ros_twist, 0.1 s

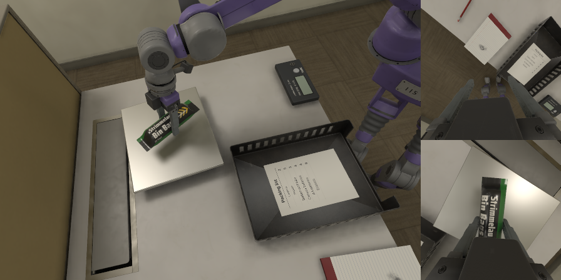R 542 -618 857, 16 -4 -99, -24 -97 0, 50. L 495 -5 1015, 0 0 -100, 0 -100 0, 80. Camera 759 -262 1428, -36 -34 -87, -55 83 -10

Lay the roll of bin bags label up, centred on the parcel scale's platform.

right_twist: {linear: {x: 0.017, y: -0.041, z: -0.103}, angular: {x: -0.05, y: -0.03, z: -0.14}}
right_gripper: {position: 0.045}
left_twist: {linear: {x: 0.000, y: 0.000, z: 0.000}, angular: {x: 0.00, y: 0.00, z: 0.00}}
left_gripper: {position: 0.080}
